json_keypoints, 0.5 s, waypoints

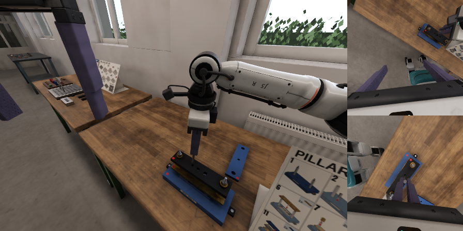R 446 -76 205, 0 0 -100, 97 -24 0, 12. L 328 178 429, 0 0 -100, 0 -100 0, 128. Base. Camera 159 -2 527, 84 -2 -55, -2 -100 0
{"right": {"points": [445.7, -76.4, 324.7, 429.8, -72.6, 204.7, 461.3, -80.3, 204.7]}, "left": {"points": [327.6, 178.3, 549.0, 327.6, 104.2, 429.1, 327.6, 252.2, 429.0]}, "base": [0.0, 0.0, 0.000]}

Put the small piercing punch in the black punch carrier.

{"right": {"points": [444.7, -76.6, 313.0, 434.8, -74.4, 193.0, 454.3, -79.1, 193.0]}, "base": [-0.3, 0.0, 0.000]}
